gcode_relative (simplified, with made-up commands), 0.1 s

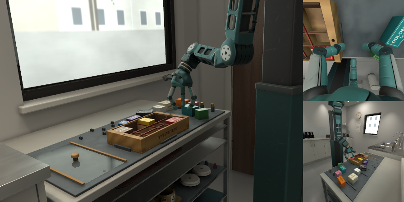R 404 53 87, 1 2 -100, -8 -100 -2, 50, tips 0 -33 152, 29 17 152, -29 17 153. Base. Camera -572 655 381, 88 -41 -22, -43 -90 -6

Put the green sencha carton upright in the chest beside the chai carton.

G91 G1 X1.7 Y-25.1 Z0.5 A0.0 B0.0 C0.0 S50.6
